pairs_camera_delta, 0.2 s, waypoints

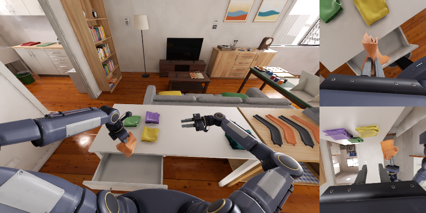R 157 115 714, -97 15 20, -5 66 -75, 31. L -201 192 608, 7 70 71, 75 44 -50, 8. Base. Camera 1597, 0 -75 -66

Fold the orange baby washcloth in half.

R: position x=+0 y=+0 z=+0 | L: position x=-19 y=+21 z=+1 rotation rx=-1.6 ry=-5.6 rz=-4.2 grip=-2 | base forward=+0 left=+0 turn_left=+0.0
